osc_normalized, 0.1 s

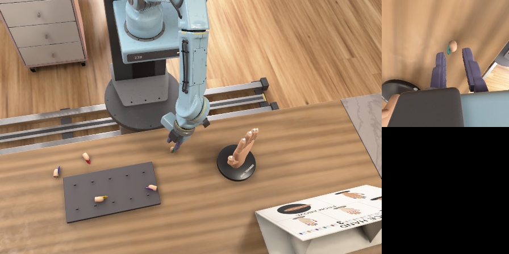R 630 6 59, 14 -23 -96, -86 -51 -1, 24. Base. Camera 1141 -174 1129, -46 20 -87, 23 97 10

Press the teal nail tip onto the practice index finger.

[0.000, 0.000, 0.000, 0.000, 0.000, 0.000, 0.33, 0.000, 0.000, 0.000]
